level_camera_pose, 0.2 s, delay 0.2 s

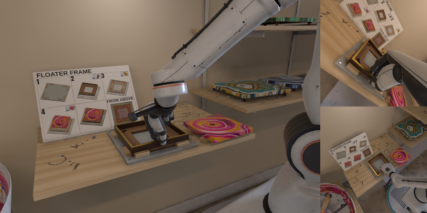R -3 351 724, 20 96 21, -42 -11 90, 3, tips 22 56 175, 33 80 177, 9 81 177, -14 61 79, -31 60 72. Base. Camera 1240, -1 30 95, 100 2 0
R499588431520596521458489590003t500500500i500500500m500500500r500500500l500500500 B500500500

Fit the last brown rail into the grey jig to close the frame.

R500588431521595522458489590000t501502500l501500500
